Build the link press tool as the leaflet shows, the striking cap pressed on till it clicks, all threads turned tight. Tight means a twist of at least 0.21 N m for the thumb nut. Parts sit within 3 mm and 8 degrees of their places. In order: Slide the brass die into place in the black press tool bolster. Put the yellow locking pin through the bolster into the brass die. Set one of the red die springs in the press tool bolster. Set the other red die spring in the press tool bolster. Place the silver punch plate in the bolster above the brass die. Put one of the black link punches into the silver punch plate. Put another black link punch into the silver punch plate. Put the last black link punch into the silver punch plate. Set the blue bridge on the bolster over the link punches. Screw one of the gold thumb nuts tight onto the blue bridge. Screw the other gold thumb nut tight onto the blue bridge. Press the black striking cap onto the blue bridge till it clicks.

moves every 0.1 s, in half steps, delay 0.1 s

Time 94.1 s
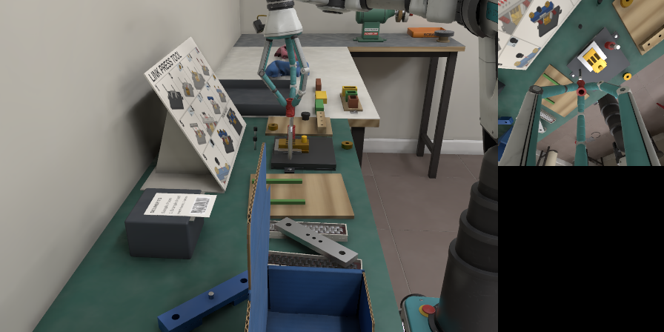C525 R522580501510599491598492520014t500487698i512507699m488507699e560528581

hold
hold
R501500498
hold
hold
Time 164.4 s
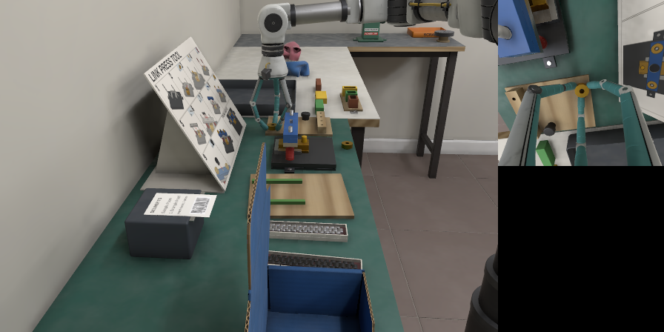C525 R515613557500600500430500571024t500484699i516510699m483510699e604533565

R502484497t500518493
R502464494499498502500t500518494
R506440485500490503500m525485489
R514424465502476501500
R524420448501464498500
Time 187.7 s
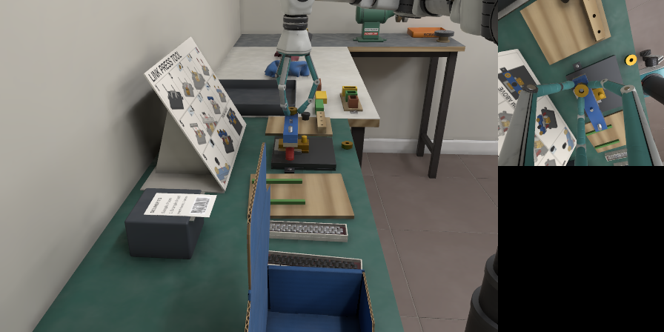C525 R526593531497600500566502425031t500478699i519511699m481511699e609529566

R502496497504366501500
R502496497504368501500t500499500i502501500m499501500e504496501
R502496497504368501500
R501496498504366501500m499501500
R501498498504366501500t500499500m499501500
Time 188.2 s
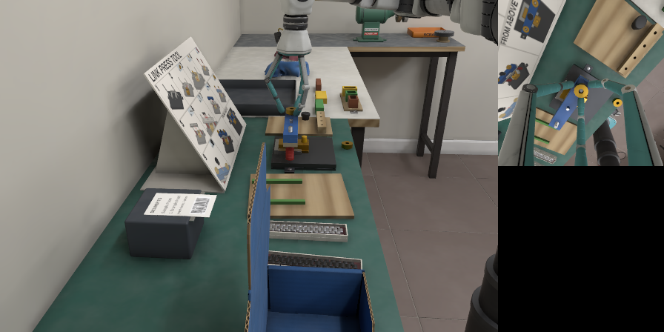C525 R526593531497600500599503513034t500477699i520512699m480512699e609528566

R501498498504366501500m499501500
R501498498504366501500i501500500
R502496497504366501500m499500500
R502498497504366501500e504496501
R502498497503366500500
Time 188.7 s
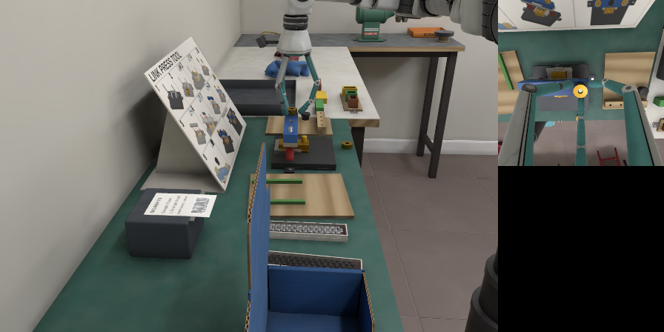C525 R526593531497600500536501593036t500476699i521512699m479512699e609529566

R501498498503366500500
R501498498504368501500
R501498498504368501500
R502496497504366501500
R501496498504366501500
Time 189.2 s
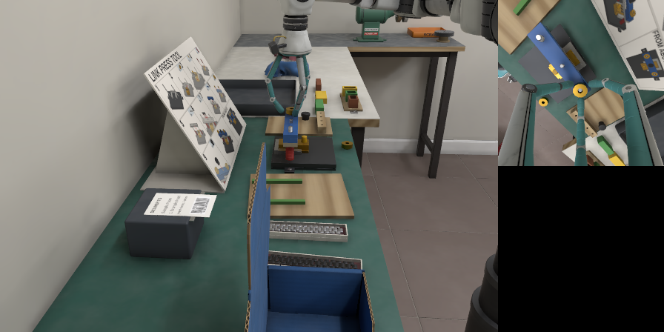C525 R526593531497600500451499587036t500476699i521512699m479512699e609529566

R501496498504366501500
R501498498504374501500e500496500
R502498497503410500500
hold
R502496497500482500500
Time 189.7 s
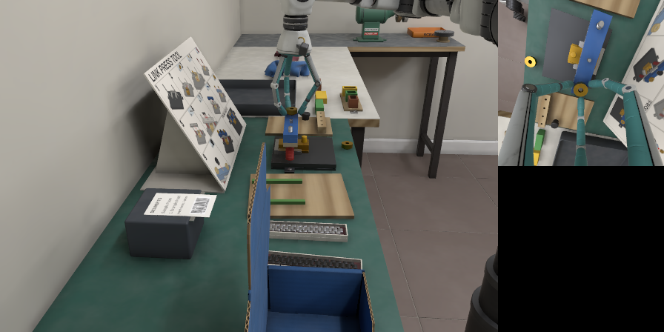C525 R526593531497600500404497529036t500476699i521512699m479512699e609528566

hold
hold
hold
Rt500504500i497498500m504498500
R501498498500504500500
R501498498500508500500i497498500m504498500
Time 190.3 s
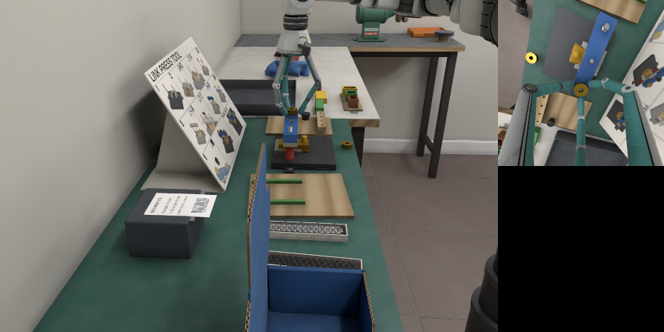C525 R526593531497600500404497527030t500479699i519511699m482511699e610528566

R500498497500518500500t500499500i497498500m504498500
R501498496500552500500i496498500m504498500
R501498496497590500500t500501500i499500500m501500500
R502498497497618500500t500508498i491496497m509495497
R501498498496628499500t500515496i483491494m517488493
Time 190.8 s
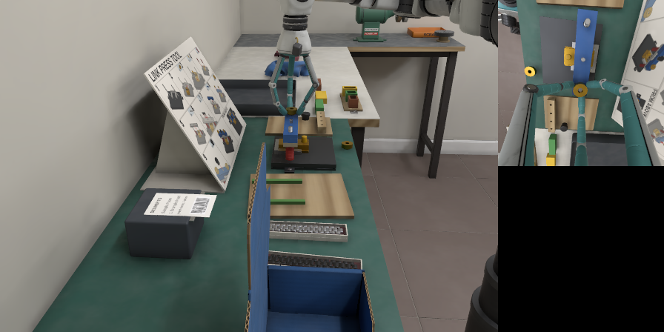C525 R526593531497600500424498565026t500479699i517509699m485512699e609528566

R501496498496632499500t500513496i485492494m515487493
R502496497496632499500m513486494e504494501
R502496497497634500500i486493495
R501496496497634500500t500513496
R501496496497634500500i486493495m514486493
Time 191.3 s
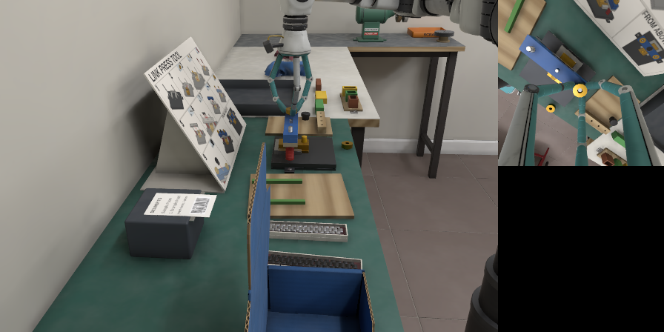C525 R526593531497600500511501599024t500480699i515508698m486511699e609528566

R501496496497632500500t500515495i484491494m517484492
R501496496497632500500t500517495i482489493m520482491
R498496496497632500500t500518494i480489492m521481490
R498496496496632502500
R498496496496634502500m520481490
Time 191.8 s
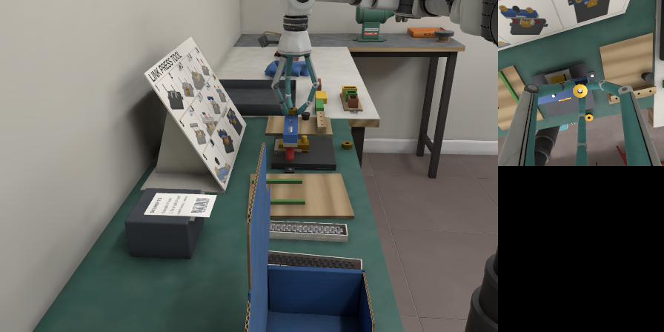C525 R526593531497600500588502548023t500481698i514509698m486511699e609529566

R498496496496634502500i481488492e504496501
R497496498496634499500
R497496498497632500500
R497496498497632500500m519480490
R497496498497632500500
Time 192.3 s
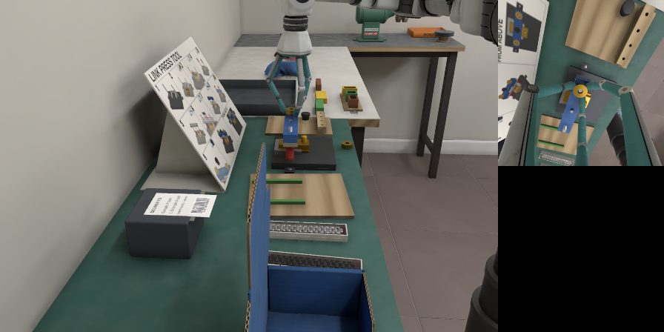C525 R526593531498600500589502455023t500481698i514509698m486511699e609528566

R497496498496634502500
R497496498496634502500
R497496500497634500500t500517495m519479490
R497496500497634500500e504496501
R497496500497634500500
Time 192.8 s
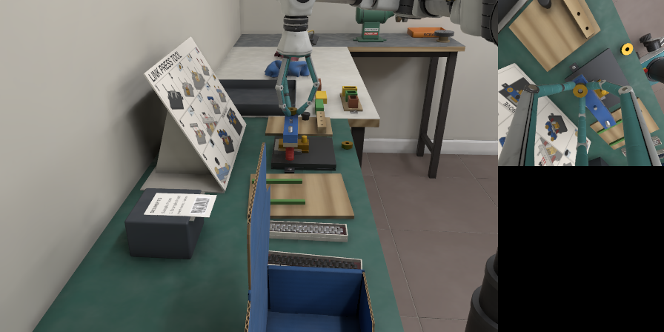C525 R526593531498600499513500401023t500481698i514509698m486511699e609529566

R497496500497634500500
R499498502497632500500
R499498502497632500500
R499496502497626500500
R499496502499590502500t500518494m519478489
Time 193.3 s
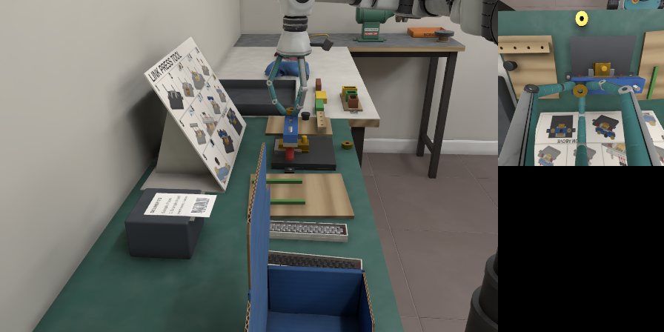C525 R526593530497600499426498433023t500480698i514509698m486510699e609529566

R502496501500550500500
R502496501
hold
hold
hold
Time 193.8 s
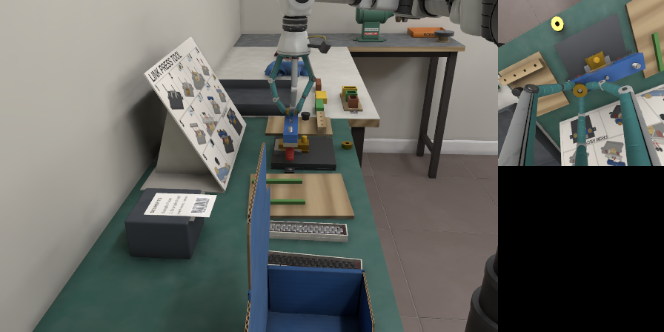C525 R525593530497600500413498450023t500480698i514509698m486510699e609529566

R502496501500496500500t500509498i490494497m510489496
R502496501502486501500t500499500i500500501m500500501
R502496501502452501500i501500500m499500500
R502498501503412502500t500499500i501500500m499500500e503494500
R502498501504384501500t500499500i501500499m498501499
R503498500504372501500t500498500i501499499
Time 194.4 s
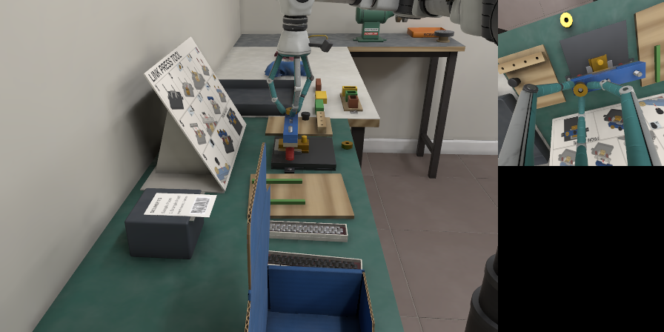C525 R525593531497600500440498420029t500478699i518512699m484511699e609528566

R504498498504368501500t500499500
R501498498504366501500t500501500
R501496498504366501500i500498499
R500496497504368501500
R501496498504368501500
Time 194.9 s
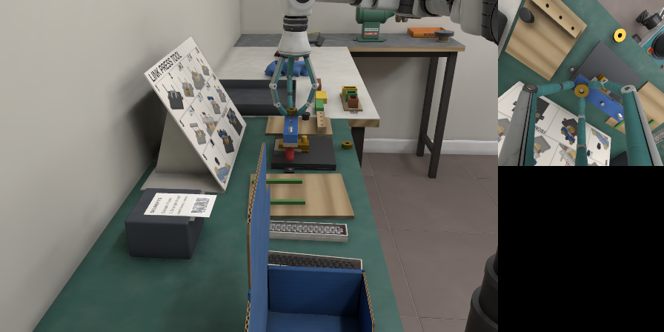C525 R526593531497600500532501405030t500478699i519511698m483512699e609529566

R502498497504368501500i499499500e500496500
R502498497504368501500
R501496498504366501500
R501496498504366501500i499500500
R501496498504366501500
